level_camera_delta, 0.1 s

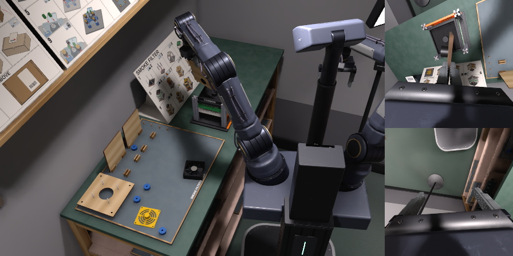R 510 1072 1321, 0 100 0, -99 0 15, 110. L -42 1021 1439, 17 97 16, -71 23 -67, 5. Base. Camera 1345, -5 70 71, 100 7 0

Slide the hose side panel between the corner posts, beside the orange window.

R500500500500500500500 L532496521503482497495 B500500500
